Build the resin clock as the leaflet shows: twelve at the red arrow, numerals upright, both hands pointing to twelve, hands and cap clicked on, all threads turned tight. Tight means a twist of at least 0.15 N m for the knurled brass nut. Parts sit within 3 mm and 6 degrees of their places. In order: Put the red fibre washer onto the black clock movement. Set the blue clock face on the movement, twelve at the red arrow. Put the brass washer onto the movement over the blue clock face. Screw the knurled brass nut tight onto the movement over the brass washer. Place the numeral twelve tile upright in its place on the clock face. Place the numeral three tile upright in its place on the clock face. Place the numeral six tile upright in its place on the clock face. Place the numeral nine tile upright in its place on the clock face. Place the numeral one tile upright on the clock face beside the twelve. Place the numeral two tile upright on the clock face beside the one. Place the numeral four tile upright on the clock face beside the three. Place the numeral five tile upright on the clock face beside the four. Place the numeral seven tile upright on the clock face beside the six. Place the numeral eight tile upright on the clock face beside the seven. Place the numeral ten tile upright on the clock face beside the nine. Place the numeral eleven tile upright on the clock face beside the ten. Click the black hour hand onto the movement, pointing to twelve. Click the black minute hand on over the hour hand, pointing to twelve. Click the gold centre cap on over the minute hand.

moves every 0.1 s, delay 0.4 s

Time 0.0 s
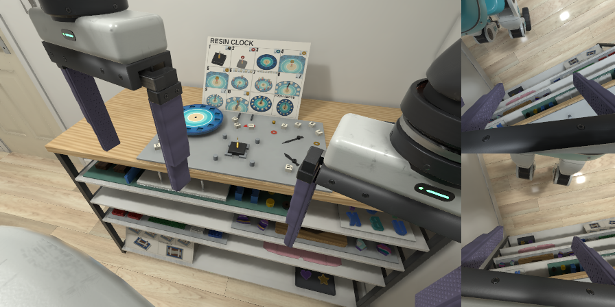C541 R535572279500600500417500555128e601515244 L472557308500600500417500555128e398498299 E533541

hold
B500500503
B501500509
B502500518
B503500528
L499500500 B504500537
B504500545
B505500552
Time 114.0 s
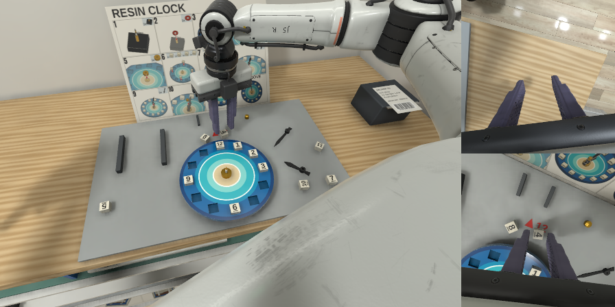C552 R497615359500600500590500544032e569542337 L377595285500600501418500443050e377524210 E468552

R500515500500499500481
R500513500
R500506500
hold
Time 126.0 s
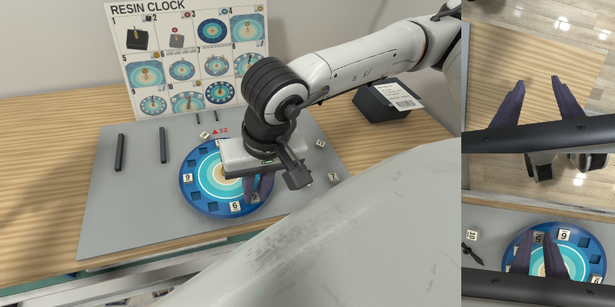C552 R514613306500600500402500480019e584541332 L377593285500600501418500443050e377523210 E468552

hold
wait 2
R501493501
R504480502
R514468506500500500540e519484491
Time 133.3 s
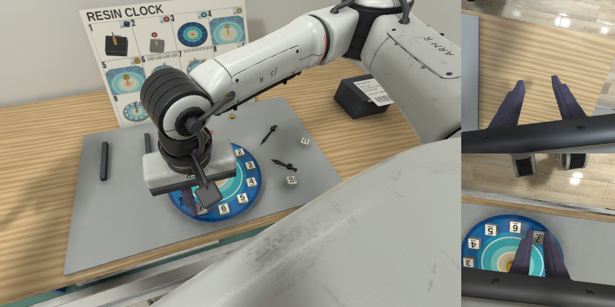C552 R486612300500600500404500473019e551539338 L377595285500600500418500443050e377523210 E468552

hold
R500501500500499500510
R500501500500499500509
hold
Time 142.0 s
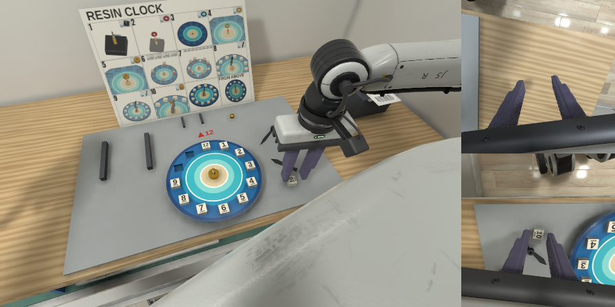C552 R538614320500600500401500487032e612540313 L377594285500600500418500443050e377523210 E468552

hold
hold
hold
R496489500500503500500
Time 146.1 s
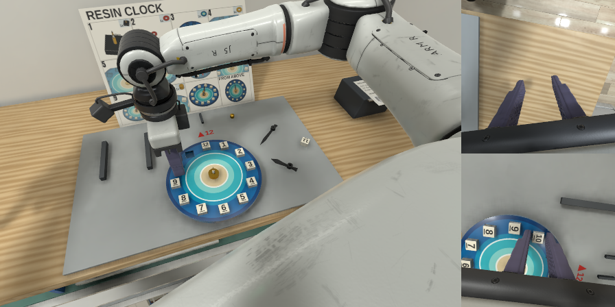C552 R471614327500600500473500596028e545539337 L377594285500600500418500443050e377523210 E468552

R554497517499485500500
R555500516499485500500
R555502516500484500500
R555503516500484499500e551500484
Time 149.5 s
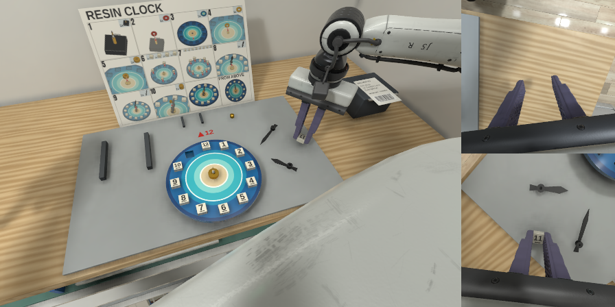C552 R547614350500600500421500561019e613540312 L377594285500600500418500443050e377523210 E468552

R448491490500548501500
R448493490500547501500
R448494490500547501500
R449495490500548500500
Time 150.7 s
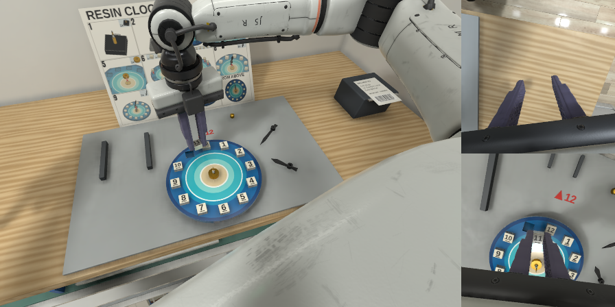C552 R480607337501600500592499539019e556534338 L377594285500600500418500443050e377523210 E468552

hold
R500503500
R500506500
R500507500
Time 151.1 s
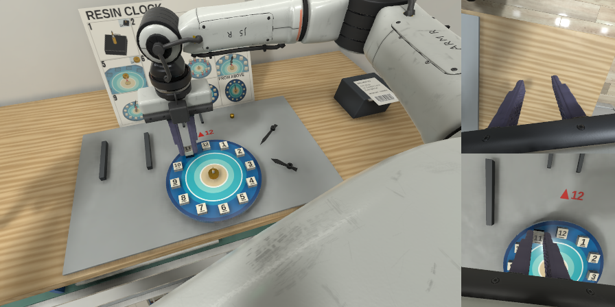C552 R476610337500600500596500527019e551537338 L377594285500600500418500443050e377523210 E468552

R500505500
R500504500
R500504500
hold
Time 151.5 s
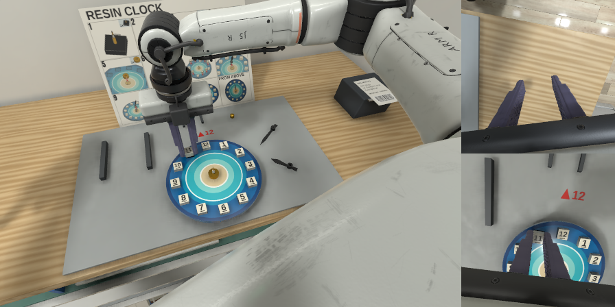C552 R476612337500600500596500527019e551537338 L377594285500600500418500443050e377523210 E468552

R500504500
hold
hold
R500500500500500500510
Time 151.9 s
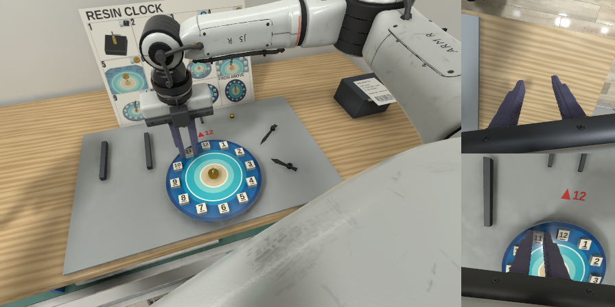C552 R476613337500600500596500527019e551538338 L377594285500600501418500443050e377523210 E468552

R500500500500500500509
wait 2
R500498500
R501488500
R505478500500498500500
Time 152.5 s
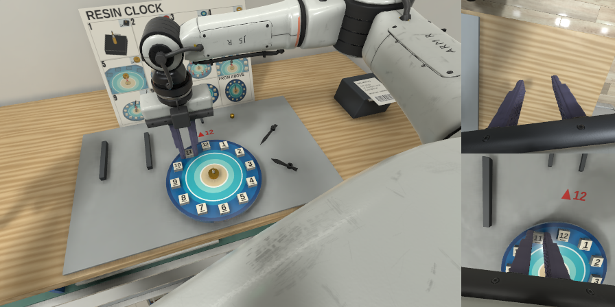C552 R476614337500600500596500527020e551538338 L377594285500600500418500443050e377523210 E468552

R523482498500491500500
R543491497500485500497
R553498497500482500500
R553500496500481499500
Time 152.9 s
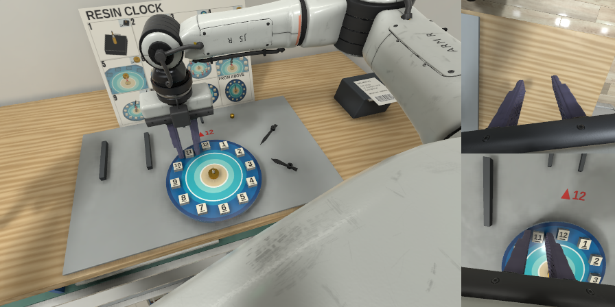C552 R476612337500600500596500527028e551537338 L377594285500600500418500443050e377523209 E468552

R552502496499481499500
R553503496499482499500
R553504496500482499500
R552506496500482499500
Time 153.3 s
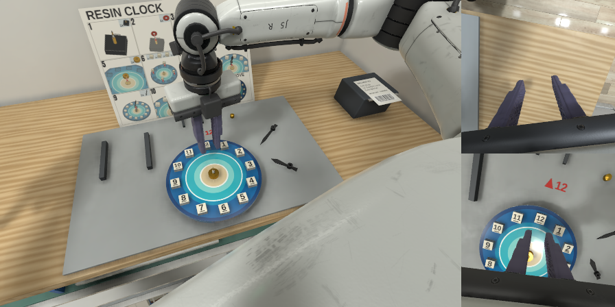C552 R492606335499600501589501546025e568535337 L377594285500600500418500443050e377523210 E468552

R552508496499482499500
R549510496499482499500
R537512497500487499500
R523513498500492499500
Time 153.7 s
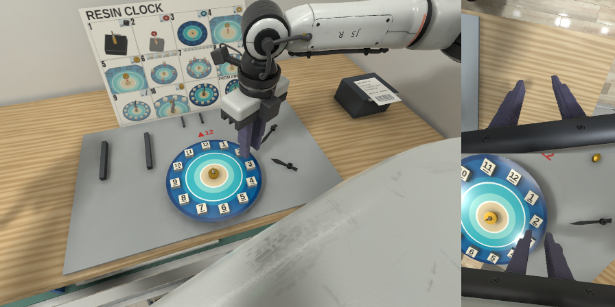C552 R518608333499600501570500572025e597538326 L377594285500600501418500443050e377523210 E468552

R510508499500496499500
R502502500
R500500500500500500500
hold
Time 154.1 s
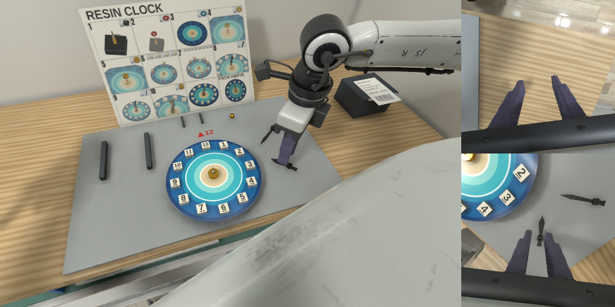C552 R536612332499600500553500585025e609540316 L377594285500600501418500443050e377523210 E468552

R500501500
R500506500
R500512500
R500513500
R500510500500500500475
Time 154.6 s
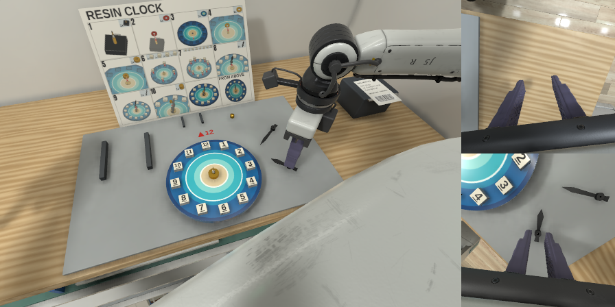C552 R539614331500600500550500587025e612540313 L377594285500600500418500443050e377523210 E468552

R500506500
R500503500
hold
hold
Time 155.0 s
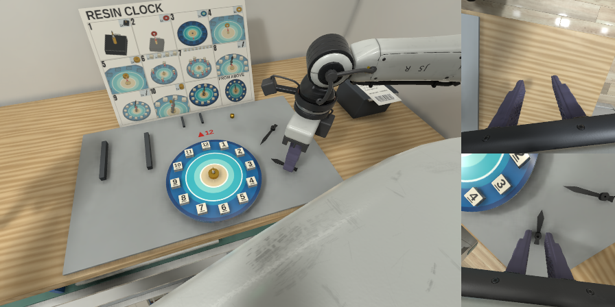C552 R539618331500600500550500587025e611541314 L377594285500600500418500443050e377523210 E468552

hold
R493489498500503500500
R484476496500508500500e489493512
R468471493500515500500e474489523 Le500499500
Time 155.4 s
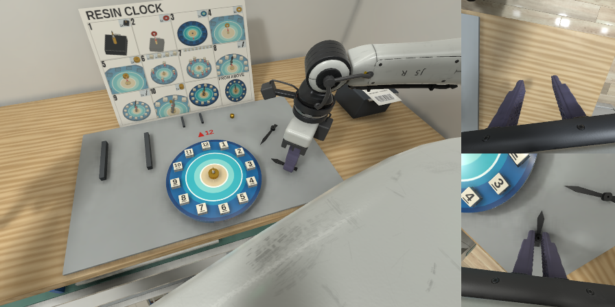C552 R539620331500600500550500587013e611541314 L377594285500600500418500443050e377523210 E468552

R454473490499522500500
R446478489499526500500
R443482488500527500500
R442487487500528500500e440489526
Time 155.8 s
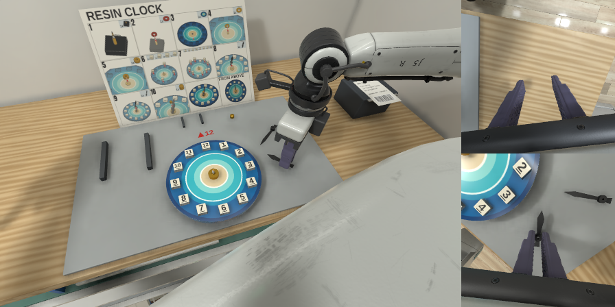C552 R533613330500600500558500582013e609540316 L377594285500600500418500443050e377523210 E468552

R443491487500528501500e442491519
R455497490500522501500e454494511
R470502493500515501500
R486504497
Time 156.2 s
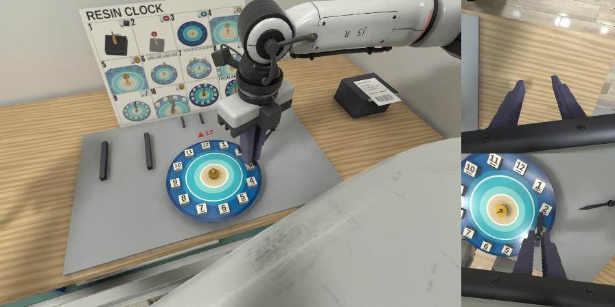C552 R509604325501600500585499553013e587535331 L377594285500600500418500443050e377523210 E468552

R496504499500502501500
hold
hold
hold
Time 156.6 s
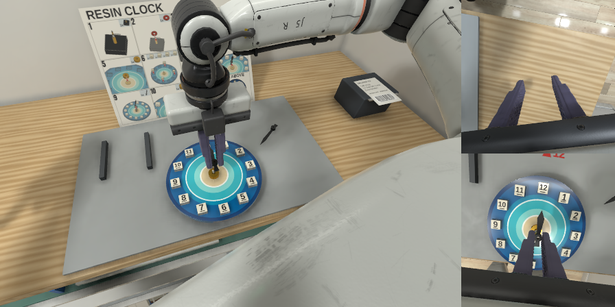C552 R492603321500600500596500526013e566532337 L377594285500600500418500443050e377523210 E468552

R501504501
R501507501
R500508500
R500508499
R500507500
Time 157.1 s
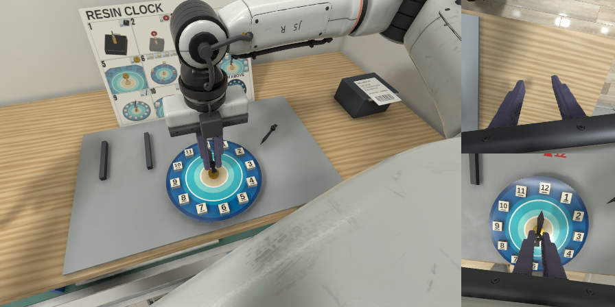C552 R492603321500600500597500526013e565533337 L377594285500600500418500443050e377523210 E468552

R500505500
R500504500
R500504500
hold
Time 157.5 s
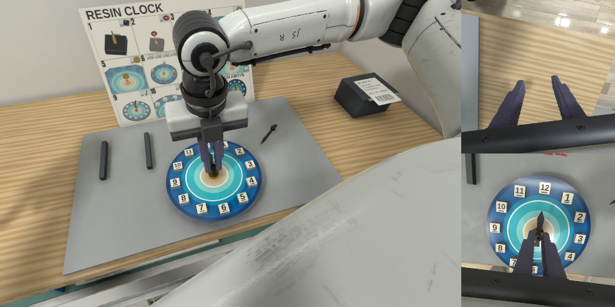C552 R492607321500600500597500526013e565534337 L377594285500600500418500443050e377523210 E468552

hold
R500501500
R499499499
R499498499
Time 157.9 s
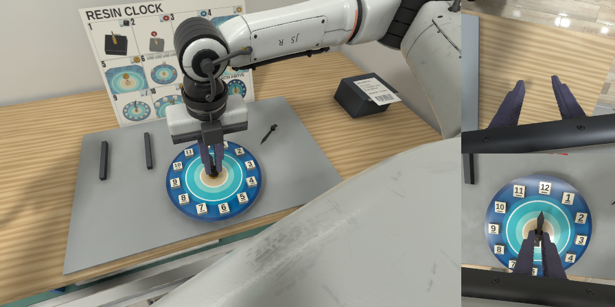C552 R492608322500600500597500526013e565535338 L377594285500600501418500443050e377523210 E468552

hold
R500501500
R500503501
R500504501
R500504500
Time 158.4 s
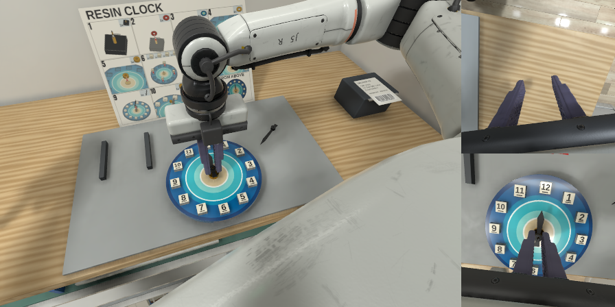C552 R492608321500600500597500526013e565535337 L377594285500600500418500443050e377523210 E468552

hold
hold
R500505500
hold
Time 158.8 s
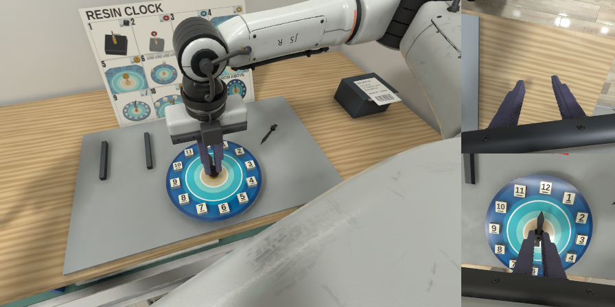C552 R492608321500600500597500526013e565535337 L377594285500600501418500443050e377523210 E468552

R501504500
hold
R500503500
R500503499
hold
R499504500
R499503501
R500503501500500500500
hold
R500504502
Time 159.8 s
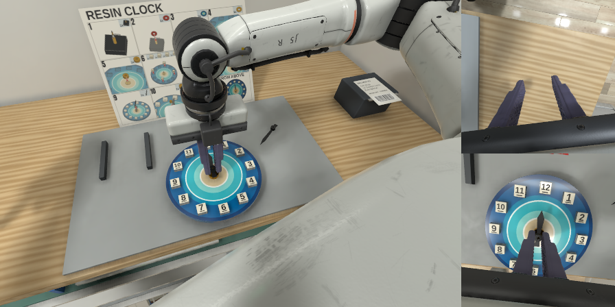C552 R491608321500600500597500526013e565535337 L377594285500600500418500443050e377523210 E468552

R501503502
R502503501
hold
R503504500
R503504499
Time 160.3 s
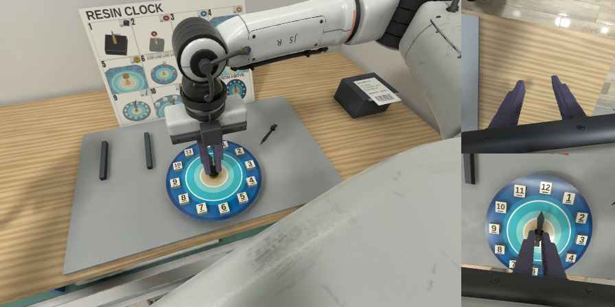C552 R491608322500600500597500526013e565535338 L377594285500600501418500443050e377523210 E468552

R502504498
hold
R501501500
R501501500
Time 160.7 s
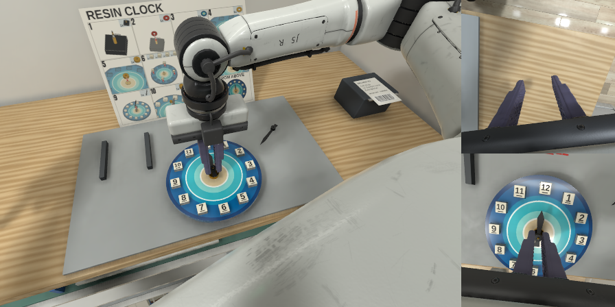C552 R492608322499600500597501526013e566535337 L377594285500600501418500443050e377523210 E468552

R500502500500500501500
R500503500
R500503501
R500504501
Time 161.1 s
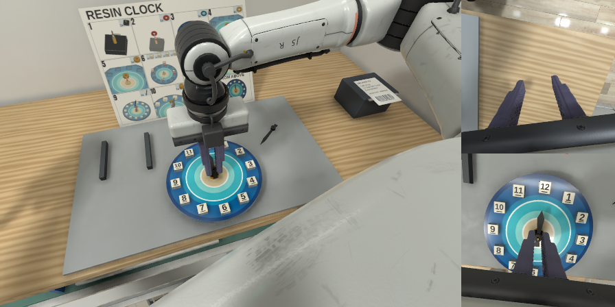C552 R492609321500600500597500526013e565535337 L377594285500600500418500443050e377523210 E468552

R500504500500500501500
R500505500
hold
R500504500
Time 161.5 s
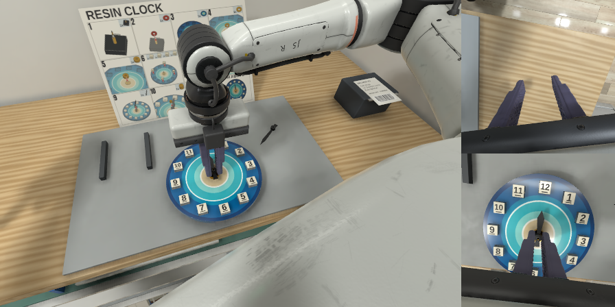C552 R492610321499600500597501526013e566536337 L377594285500600501418500443050e377523210 E468552

hold
hold
R500503500
R500500500
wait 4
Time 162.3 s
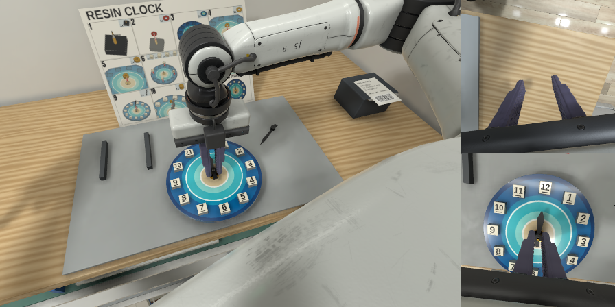C552 R492610321498600500597502526013e566536337 L377594285500600501418500443050e377523210 E468552

R500501500500500499500
R500501500500500498500
R500504500
R500506500
R500509500
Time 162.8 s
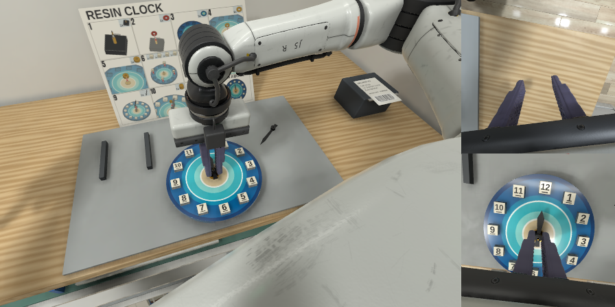C552 R492610321498600500597502526013e567536337 L377594285500600500418500443050e377523210 E468552

R500511500
R500513500
R500515501
hold
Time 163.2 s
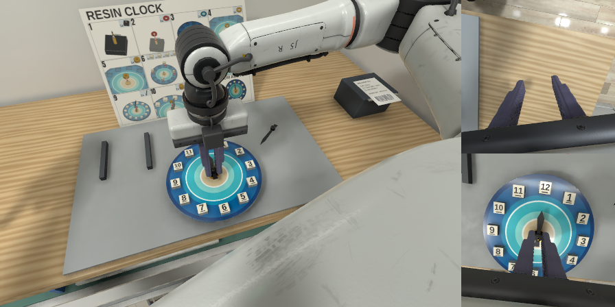C552 R492610322499600501597500526013e565536338 L377594285500600501418500443050e377523210 E468552

hold
R500507500
R500502500
R500498500
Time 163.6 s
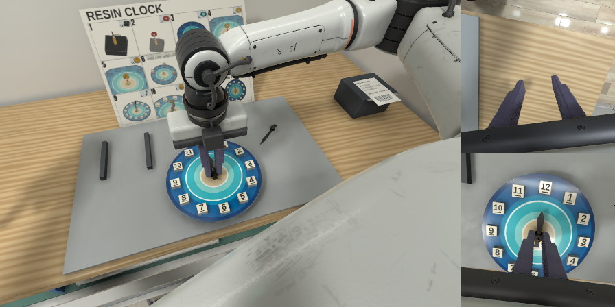C552 R492611322499600501597500526013e565537338 L377594285500600501418500443050e377523210 E468552

R500495500
hold
hold
hold
